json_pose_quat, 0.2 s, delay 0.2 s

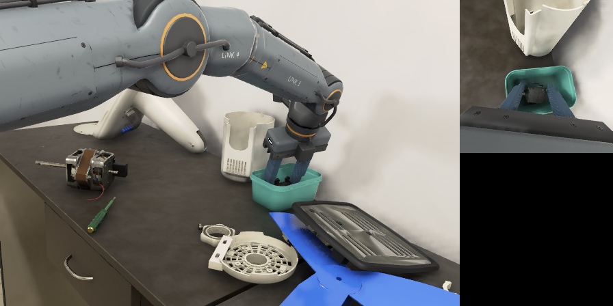R 859 -442 38, 43 11 -90, 45 -89 11, 59. Camera -81 -346 413, 95 3 -31, 5 -100 8
{"arm": {"position": [0.859, -0.442, 0.038], "rotation": [0.002, -0.944, -0.239, -0.226], "gripper": 0.059}}

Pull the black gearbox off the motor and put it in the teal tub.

{"arm": {"position": [0.833, -0.449, 0.089]}}
